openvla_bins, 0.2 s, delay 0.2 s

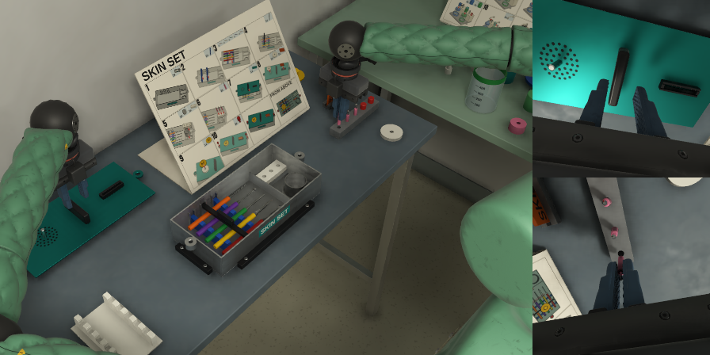R 179 -157 1606, -1 70 71, 74 48 -46, 6. L -408 42 1407, -1 70 71, 68 -52 53, 32. Camera 1099, 1 -70 -71

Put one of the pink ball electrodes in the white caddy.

103 135 103 128 128 128 9 128 128 128 128 128 128 74
